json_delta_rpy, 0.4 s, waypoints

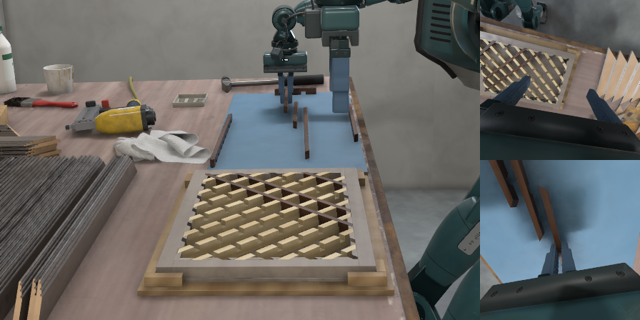R 417 -546 29, 0 -1 -100, 100 -1 0, 8. L 328 419 266, 0 -1 -100, 1 100 -1, 110. Base. Camera 380 1494 516, 8 -95 -30, -100 -7 -4

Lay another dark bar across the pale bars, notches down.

{"right": {"position": {"x": -3.4, "y": 49.9, "z": 60.0}, "rotation": {"roll": 0.4, "pitch": 0.2, "yaw": -9.8}, "grip": 0.00}, "left": {"position": {"x": -0.3, "y": -0.7, "z": -0.7}, "rotation": {"roll": 0.4, "pitch": 0.1, "yaw": 0.5}}}
